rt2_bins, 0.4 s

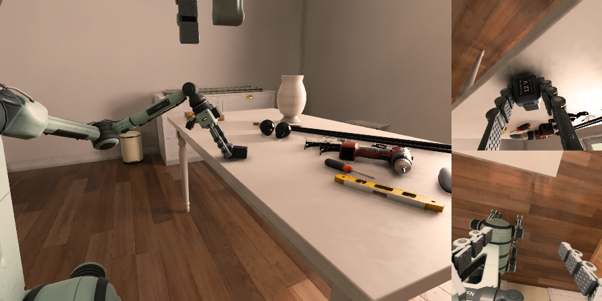R 438 -200 324, 0 0 -100, 0 -100 0, 116. L 669 328 27, 43 -25 -87, 50 86 0, 43. Camera 354 -470 286, 34 89 -29, 93 -37 -2

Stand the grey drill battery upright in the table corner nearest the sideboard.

0 128 128 128 128 128 128 0 128 127 131 128 128 129 183
